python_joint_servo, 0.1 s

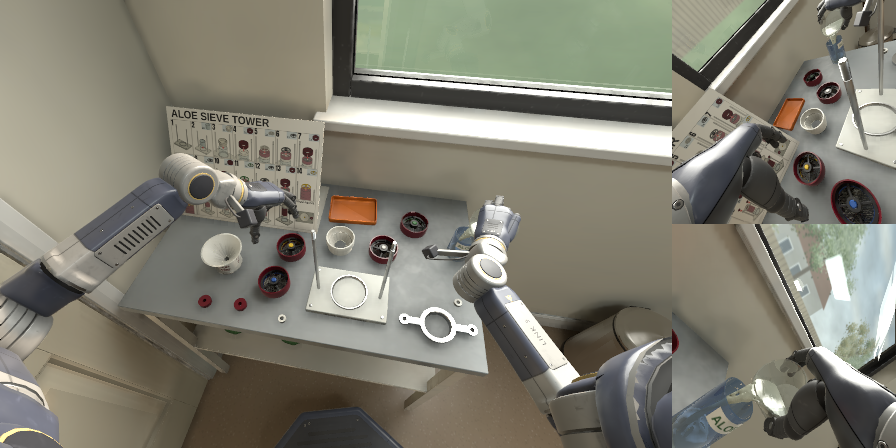R joints 96 30 -108 101 -46 -54 61, 509 -414 127, 39 -57 -72, 75 -26 61, 69, tips 15 6 125, 24 89 125, 7 90 125, -10 43 56, -22 42 51. L joints 43 65 -82 88 70 -59 -8, 536 94 153, 0 -1 -100, -64 77 0, 92, tips 15 7 124, 24 -100 125, 6 -100 125, -10 -41 66, -21 -39 59. Torso joints 609. Base. Head -5 52. Camera 109 -7 684, 62 -6 -79, -9 -100 0
right.servo_j([1.683, 0.521, -1.880, 1.757, -0.803, -0.938, 1.060])
right.gripper.move(0.069)
right.move_thumb(0.015, 0.006, 0.125)
right.move_index(0.024, 0.089, 0.125)
right.move_middle(0.007, 0.090, 0.125)
right.move_ring(-0.010, 0.043, 0.056)
right.move_little(-0.022, 0.042, 0.051)
left.servo_j([0.742, 1.127, -1.433, 1.543, 1.214, -1.038, -0.147])
left.gripper.move(0.092)
left.move_thumb(0.015, 0.007, 0.124)
left.move_index(0.024, -0.100, 0.125)
left.move_middle(0.006, -0.100, 0.125)
left.move_ring(-0.010, -0.041, 0.066)
left.move_little(-0.021, -0.039, 0.059)
torso.move(0.609)
base.move(0.000, 0.000, 0.000)
head.move(-0.089, 0.900)

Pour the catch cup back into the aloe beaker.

right.servo_j([1.645, 0.548, -1.908, 1.744, -0.863, -0.991, 1.087])
right.gripper.move(0.054)
right.move_thumb(0.016, 0.033, 0.122)
right.move_index(0.023, 0.076, 0.126)
right.move_middle(0.006, 0.077, 0.123)
right.move_ring(-0.010, 0.042, 0.056)
left.move_index(0.024, -0.101, 0.125)
left.move_little(-0.022, -0.039, 0.058)
